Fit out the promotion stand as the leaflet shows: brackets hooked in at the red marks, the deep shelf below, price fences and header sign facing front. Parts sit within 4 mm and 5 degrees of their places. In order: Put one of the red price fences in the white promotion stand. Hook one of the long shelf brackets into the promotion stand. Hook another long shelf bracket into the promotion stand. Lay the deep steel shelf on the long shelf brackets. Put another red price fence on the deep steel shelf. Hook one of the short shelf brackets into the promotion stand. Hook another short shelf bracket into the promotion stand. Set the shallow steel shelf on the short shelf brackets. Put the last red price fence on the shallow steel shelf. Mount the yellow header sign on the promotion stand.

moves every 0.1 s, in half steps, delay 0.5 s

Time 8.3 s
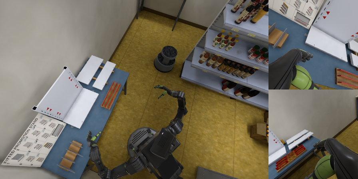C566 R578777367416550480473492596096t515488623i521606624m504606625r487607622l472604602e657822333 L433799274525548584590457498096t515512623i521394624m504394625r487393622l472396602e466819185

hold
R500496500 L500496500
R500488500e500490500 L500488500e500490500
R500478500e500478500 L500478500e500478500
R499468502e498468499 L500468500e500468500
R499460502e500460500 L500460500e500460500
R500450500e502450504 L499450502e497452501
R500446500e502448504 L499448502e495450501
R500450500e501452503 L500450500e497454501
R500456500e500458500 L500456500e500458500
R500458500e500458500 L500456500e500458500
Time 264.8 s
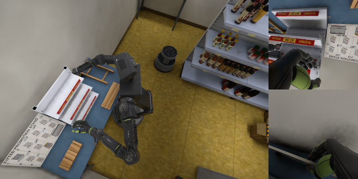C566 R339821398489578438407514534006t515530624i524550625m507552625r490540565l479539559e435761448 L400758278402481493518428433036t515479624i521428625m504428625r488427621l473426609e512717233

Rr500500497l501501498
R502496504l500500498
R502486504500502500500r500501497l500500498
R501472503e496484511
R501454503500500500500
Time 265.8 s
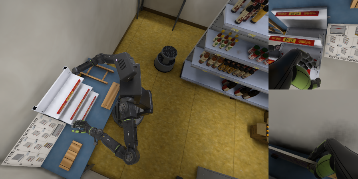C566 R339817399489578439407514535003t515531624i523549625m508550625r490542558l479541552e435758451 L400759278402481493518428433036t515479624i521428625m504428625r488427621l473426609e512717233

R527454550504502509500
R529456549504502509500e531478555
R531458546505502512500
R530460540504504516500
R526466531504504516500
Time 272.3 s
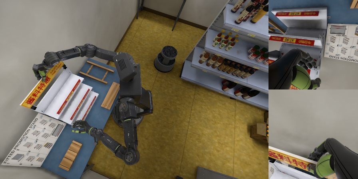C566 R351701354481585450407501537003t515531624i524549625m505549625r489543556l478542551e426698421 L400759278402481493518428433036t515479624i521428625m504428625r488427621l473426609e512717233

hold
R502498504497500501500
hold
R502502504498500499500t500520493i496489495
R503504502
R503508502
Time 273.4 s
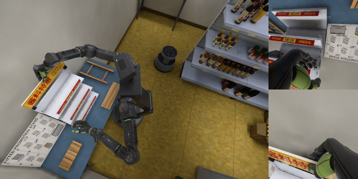C566 R351704354483584449407503537003t514531624i522549625m505549625r489543556l478542551e425700422 L400759278402481493518428433036t515479624i521428625m504428625r488427621l473426609e512717233

R503514506
R502494508
hold
R502494508
hold
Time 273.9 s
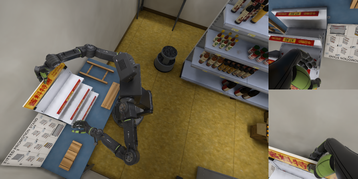C566 R351706353482584449407503536003t515531624i522549625m505549625r489543556l478542551e425701424 L401759278402481493518428433036t515479624i521428625m504428625r488427621l473426609e512717233

Rt499520493i498488494
hold
R504492509
R503486511496500502500i495490496
R503480511495498504500
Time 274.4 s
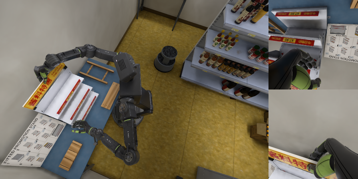C566 R350706353483584449407503537003t515531624i522549625m505549625r489543556l478542551e425701423 L400759278402481493518428433036t515479624i521428625m504428625r488427621l473426609e512717233

R505482507495498504500
R504486505495498504500
hold
hold
hold
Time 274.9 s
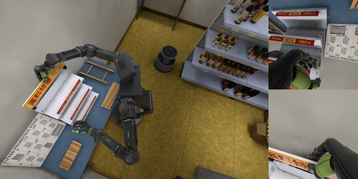C566 R351704354482583448407503537003t514531624i524548625m505549625r489543556l478542551e425701424 L400759278402481493518428433036t515479624i521428625m504428625r488427621l473426609e512717233

hold
hold
hold
R504496500500506496500i497489495
R504496498502510492500
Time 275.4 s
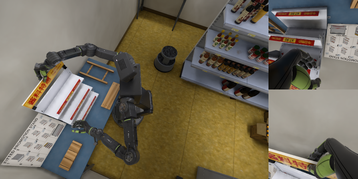C566 R351702355481582446407501536003t514531624i523548625m505549625r489543556l478542551e425701426 L400759278402481493518428433036t515479624i521428625m504428625r488427621l473426609e512717233

R502500497
R503504499
R502506504
R503508506
R503510506
R501514505498500499500
R501496503
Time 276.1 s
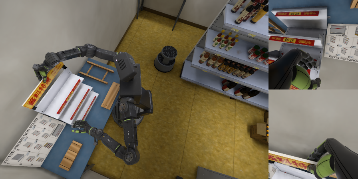C566 R351703354481583447408504540003t513530624i524547625m505549625r489543556l478542551e425700422 L400759278402481493518428433036t515479624i521428625m504428625r488427621l473426609e512717233

hold
Rt502522493
hold
hold
hold
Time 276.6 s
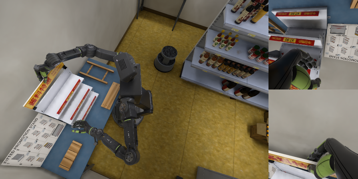C566 R351704354481583447408504539003t514530624i524546624m505549625r489543556l478542551e425700423 L401758278402481493519428433036t515479624i521428625m504428625r488427621l473426609e512717233

R500496504498502499500
R499492506497502498500
R500494504496502495500
R500496504496504495500
R500498504498504496500
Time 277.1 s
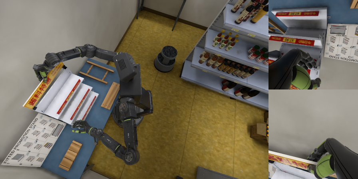C566 R351704354482583447408505539003t514530624i524546624m505549625r489543556l478542551e425700423 L400759278402481493518428433036t515479624i521428625m504428625r488427621l473426609e512717233

R500498504498502496500
Rt503523493i495490495
R502498504
hold
hold
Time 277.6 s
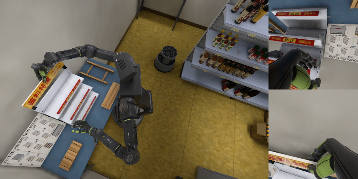C566 R350703354483582446410509542003t513530624i524546624m505549625r489543556l478542551e425699421 L400759278402481493518428433036t515479624i521428625m504428625r488427621l473426609e512717233

hold
R501496498501500503500
R499496495500498504500
R498494492501496505500
R499496495501494505500
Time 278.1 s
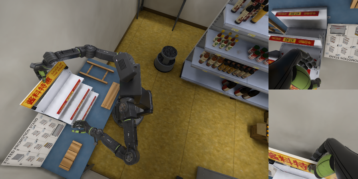C566 R350704355484582445410511542003t513531624i517548625m505549625r489543556l478542551e425700421 L400759278402481493518428433036t515479624i521428625m504428625r488427621l473426609e512717233

R501498498
R502504501
R503508502
R502512504t503521493
R501516503
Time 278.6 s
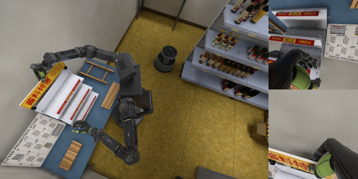C566 R349703353483582445409508541003t513531624i517548625m505549625r489543556l478542551e425700420 L400759278402481493518428433036t515479624i521428625m504428625r488427621l473426609e512717233

R501498503500500500500
hold
Rt501522493i502488495m500493496
hold
hold
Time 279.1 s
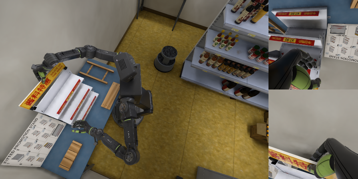C566 R349704352482581445408506539002t514530625i517548624m505548624r489543556l478542551e425701421 L401758278402481493518428433036t515479624i521428625m504428625r488427621l473426609e512717233

hold
R501494505502500501500
R503492506503498502500t501521493i502487494
R508492507502496504500
R509492508501494505500t500521493i501488495
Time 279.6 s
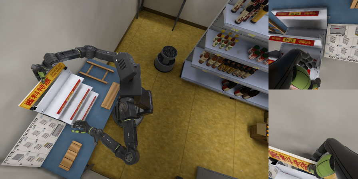C566 R348703352482581445408506539003t513531625i517548625m505548624r489543556l478542551e425700420 L400759278402482493518428433036t515479624i521428625m504428625r488427621l473426609e512718233

R509494508500494504500i499493497m500491495
R508496507500496504500t501522493i498495498
R506496506501498503500t503522493i498497499
Ri498495498m497490494
hold
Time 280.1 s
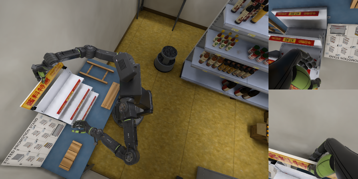C566 R349703353482582446407504537003t513530625i523547624m506549625r489543556l478542551e425701422 L400759278402481493518428433036t515479624i521428625m504428625r488427621l473426609e512717233

hold
R503498502499502497500
R504498505499512490500t504521492m497489493
R503500506498522483500
R501502505499518486500
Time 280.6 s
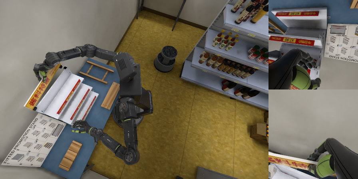C566 R350703354481582446406501535002t512531624i524547625m508549625r489543556l478542551e425701424 L400759278402481493518428433036t515479624i521428625m504428625r488427621l473426609e512717233

R503506502t507522493m503491495
R504508505
R504508505t509523493
R502508504m498489494
R503510502t507522493i498494497m497488493
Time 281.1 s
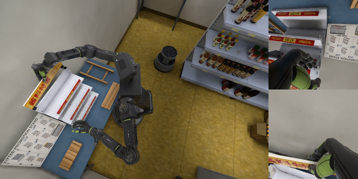C566 R350703354483583447411509544003t510530624i523545624m502550625r489543556l478542551e425699419 L400759278402481493518428433036t515479624i521428625m504428625r488427621l473426609e512717233

R503510502
R502508504
R502508504t509522493m501489494
R503508502
R503510502
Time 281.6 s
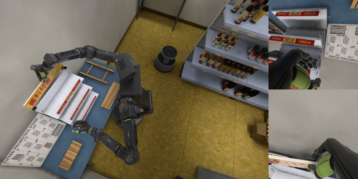C566 R350706354483583448411510545002t512531624i523546624m508550625r489543556l478542551e425701420 L400758278402481493518428433036t515479624i521428625m504428625r488427621l473426609e512717233

R503510502t507521493m496486492
R503510502
R503508502
hold
hold
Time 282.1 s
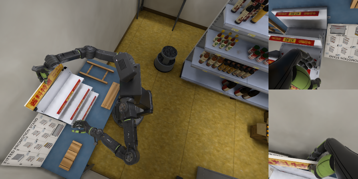C566 R350709354483583447411510545002t513531624i524547624m509550625r489543556l478542551e424702421 L400759278402481493518428433036t515479624i521428625m504428625r488427621l473426609e512717233

hold
R501494505t509530488i496488495m497482488
R499488506t510534484i495486493m497480486
R498482503503500499500t510536484i495483492m497478486
R502480501506502497500i497482491
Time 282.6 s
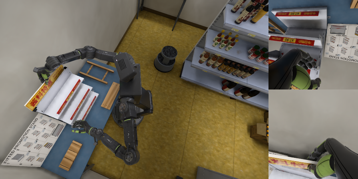C566 R350712354483583447411510545003t513531624i524547624m507551626r489543556l478542551e424704422 L400759278402481493518428433036t515479624i521428625m504428625r488427621l473426609e512717233

R503478499507502495500i495484492m497478486
R503478499506500497500t511537483i495486493
R502478501506500497500
R503480502508502498500
R503478502508502498500
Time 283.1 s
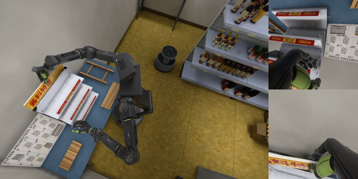C566 R349710354484584448411510545002t513532624i523546624m506550625r489543556l478542551e424703421 L400759278402481493518428433036t515479624i521428625m504428625r488427621l473426609e512717233

R502478501506502497500e519470463
R502478501506502497500e521468459
R503478502506502497500e522472455
R504478500506500497500e523478444
R503480502508502498500e530480436
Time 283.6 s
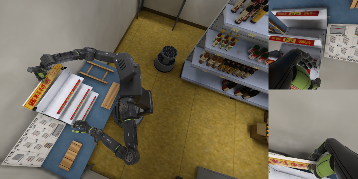C566 R349705354486588455412510546002t513531624i523546624m507550626r489543556l478542551e426697413 L400759278402481493518428433036t515479624i521428625m504428625r488427621l473426609e512717233

R506488501505504499500e524488451
R510492503503506499500t505539482i494483491m498485489e514494471
R510496506501508498500
R511498504501508498500
R511498504501508498500t504539482m498486490
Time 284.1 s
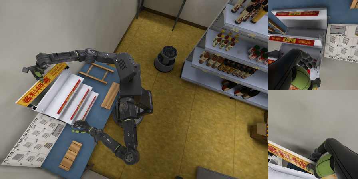C566 R348700353489591461413509548001t518530625i524548625m506545624r489543556l478542551e433689399 L400759278402481493518428433036t515479624i521428625m504428625r488427621l473426609e512717233

R512498503501508498500
hold
Rt503538482
hold
hold
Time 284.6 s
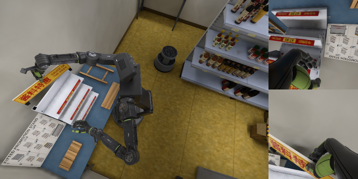C566 R349699353488592463416510553001t519530625i524548625m506545624r489543556l478542551e435688395 L400759278402481493518428433036t515479624i521428625m504428625r488427621l473426609e512717233

hold
R504496505499496502500t502538483m498486491
R506494506498494503500
R505496507498492503500
R505498507500492504500e490500533
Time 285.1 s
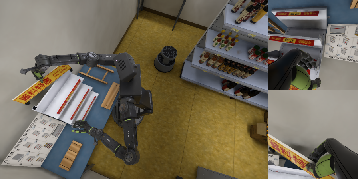C566 R350699353487592464417510555001t518530625i524548625m506545624r489543556l478542551e436688393 L400759278402481493518428433036t515479624i521428625m504428625r488427621l473426609e512717233

R505496503500492504500e497496526
R505494503498492503500t501538482
R505494503498492503500
R506496506498490503500
R505496507500492504500e496496523
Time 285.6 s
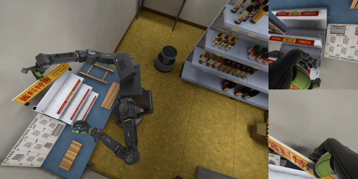C566 R350699354487592463415509551002t518531625i524548625m506546624r489543556l478542551e433688399 L400759278402481493518428433036t515479624i521428625m504428625r488427621l473426609e512717233

R503496506500492504500e499496518
R504494505498492503500
R505496503498492503500
R503496502500492504500
R502496504501492503500t501538483i494483492m498486491
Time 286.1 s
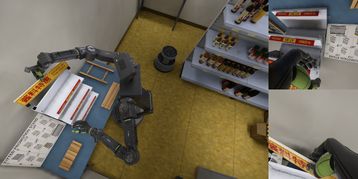C566 R351698354486591461410505544002t517531625i524548625m506546624r489543556l478542551e431688409 L400759278402481493518428433036t515479624i521428625m504428625r488427621l473426609e512717233

R502496504500492500500
R502498504500492500500
R502498504499492502500
R502498504499492502500
R502498504499492502500
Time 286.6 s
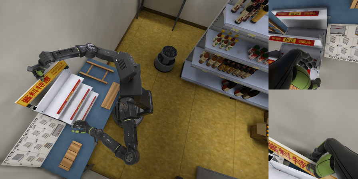C566 R351698354486591460407502537002t517531625i524548625m506546625r489543556l478542551e430688413 L400759278402481493518428433036t515479624i521428625m504428625r488427621l473426609e512717233

R503498502501492503500t500538483
R503498502502492501500
R502498504500492500500
R502498504499492502500
R502498504499492502500
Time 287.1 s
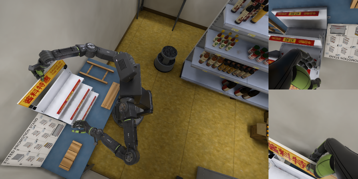C566 R350698354488590459405501531002t517531625i523548625m506546625r489543556l478542551e430689414 L400759278402481493518428433036t515479624i521428625m504428625r488427621l473426609e512717233

R503498502499492502500
R503496502500492500500
R503496502502494501500
hold
hold
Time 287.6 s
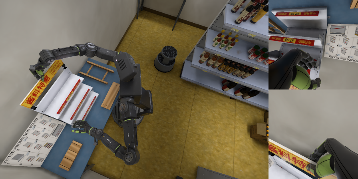C566 R350698354490590458403500523002t516530625i523548625m506546625r489543556l478542551e429690417 L400759278402481493518428433036t515479624i521428625m504428625r488427621l473426609e512717233

hold
R504498505500502500500
R504498505500504500500t500538483m498486491
R502498504501506498500
R503498502503506499500
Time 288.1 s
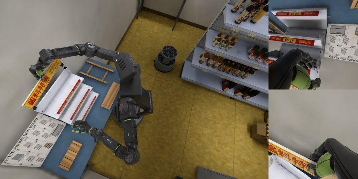C566 R350698354491591459402499519002t516531625i523548625m506546625r489543556l478542551e429690417 L400759278402481493518428433036t515479624i521428625m504428625r488427621l473426609e512717233

hold
R504498500502504501500
R503500502503504499500
R502500504501504498500
R502498504501506498500
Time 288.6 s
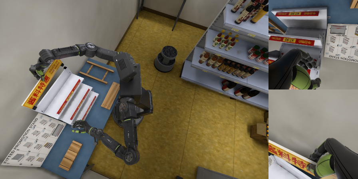C566 R350699354490591460403500523002t515531625i523548625m506547625r489543556l478542551e429690416 L400759278402481493518428433036t515479624i521428625m504428625r488427621l473426609e512717233

R505498503
R505498503502502501500
hold
hold
hold
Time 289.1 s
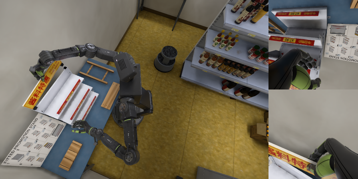C566 R350699354489592462404500526002t515531625i523548625m506547625r489543556l478542551e429690414 L400759278402481493518428433036t515479624i521428625m504428625r488427621l473426609e512717233

R499498502
R494500503
R492502502
R491500504501500498500
R491500504
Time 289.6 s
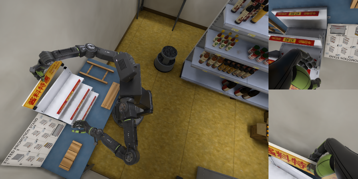C566 R350699354489592463404499527002t515531625i523548625m506547625r489543556l478542551e430689414 L400759278402481493518428433036t515479624i521428625m504428625r488427621l473426609e512717233

R494500503t500538482i495485492m498485490
hold
hold
Ri495487494
Rt502537483i495489495m498482489
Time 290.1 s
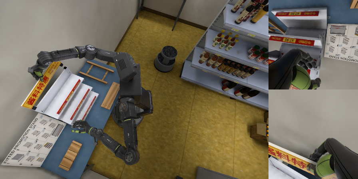C566 R347700354490592463404500527002t515531625i523548625m506547625r489543556l478542551e430690410 L400759278402481493518428433036t515479624i521428625m504428625r488427621l473426609e512717233

Ri495487494m498481488 Lt500506500i500494500m500494500r500494500l500494500
Ri496483492 L498492503505498499500t500510500i500490500m500490500r500490500l500492500
L494486506514494496500
Rt504536483i495488494m498481487 L490482510521490491500l500496500
L487478511527488490500l500497500
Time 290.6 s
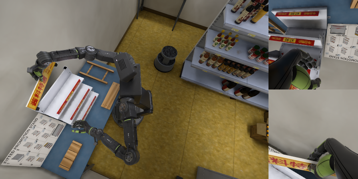C566 R346700354490592463404500527002t512532624i522548625m506550626r489543556l478542551e430690408 L400759278402481493518428433036t515479624i521428625m504428625r488427621l473426609e512717233

L486476513530486487500
Rt506536484i494491496m498480487 L484474512532486489500
L484472512533486487500
Ri495488494 L482472511533486487500
Ri496482491m498480487 L484472512533486487500
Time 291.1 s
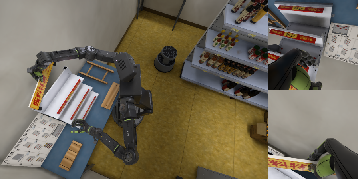C566 R346700354490592463404500527001t512532624i525545624m506550626r489543556l478542551e430690408 L398756279402488484519438424055t515489624i521418625m504418625r488417621l473416609e510717233

Ri497480490 L482472511535486488500
Ri496481491 L483472509535486488500
Ri495485492 L483472509533488487500
L483472509533488487500
L483472509533486487500
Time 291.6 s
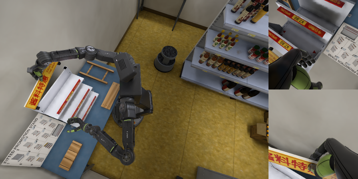C566 R346700354490592463404500527002t512532624i520549625m506549626r489543556l478542551e430690408 L393751281404505472523457413056t515489624i521418625m504418625r488417621l473415609e506720232

Rt506536483i495486493 L483474509533486487500
L483472509533488487500
L482472508533488487500
L482472508533488487500
L482474508533488487500
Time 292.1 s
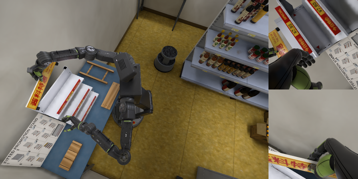C566 R346700354490592463404500527002t512532624i524547625m506549626r489543556l478542551e430690408 L388745282410527465531483407056t515489624i521418625m504418625r488417621l473415609e500727232

L483474506535488488500
Rt507536483m497480486 L483472506535488488500
L483472506533488487500e463508511
L483472506533490487500
L483474506533490487500
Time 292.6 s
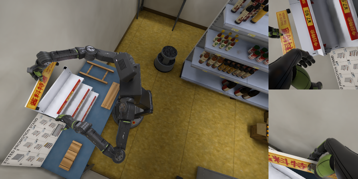C566 R346700354490592463404500527002t513532624i524548625m506549626r489543556l478542551e430690409 L383739284420551468542509410056t515489624i521418625m504418625r488417621l473415609e488736235

L483474506534490485500
L483474506534490485500
L483474506533490487500
L482474503533490487500
L482474503533490487500
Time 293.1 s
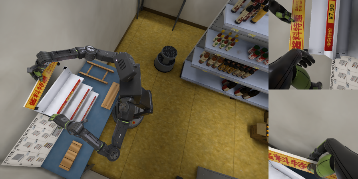C566 R346700354490592463404500527002t514532624i524548625m507549625r489543556l478542551e430690409 L378733285430568478552528419056t515489624i521418625m504418625r488417621l473415609e480738237

L483476506535490488500
L483474506535490488500
L484476504533490487500
L482476503533490487500
Rt507536483i494484492m497480486 L482476503536492486500
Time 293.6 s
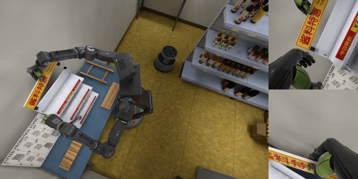C566 R346700354490592463404500527002t514532624i524548625m507549625r489543556l478542551e430690409 L373728287442581495564542436056t515489624i521418625m504418625r488417621l473415609e471740241

L484476504536492486500
L483476506535492488500
L484476504535492488500
L484478504533492487500
L484478504533492487500
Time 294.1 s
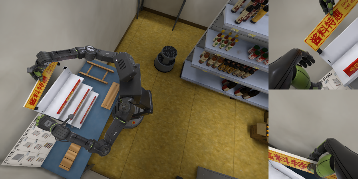C566 R346700354490592463404500527002t514532624i524548625m507549625r489543556l478542551e430690409 L367721288453586520576551460056t515489624i521418625m504418625r488417621l473415609e462739246

L483478506535492488500
L484480504535492488500
L484478504535494488500
L484478504535494488500
L483480506535492488500
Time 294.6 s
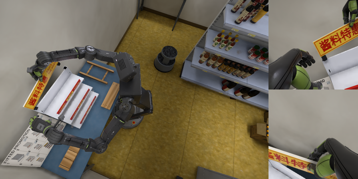C566 R346700354490592463404500527002t514532624i525548625m506549625r489543556l478542551e430690409 L362716290462581544585550482056t515489624i521418625m504418625r488417621l473415609e457739250

L484480504535492488500
L484480504537494489500
L485480505536494491500
L484482507535494488500
Rt508537483 L484480507535494488500
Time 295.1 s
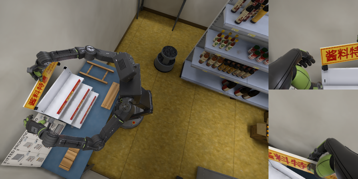C566 R346700354490592463404500527002t514532624i525548625m506549625r489543556l478542551e430690409 L357710291467567567591541503056t515489624i521418625m504418625r488417621l473415609e452739253

L484480507536494491500e488498509
L485482505534494490500e492502509
L488484505531494490500
L492486507523496492500
L494492506515498495500
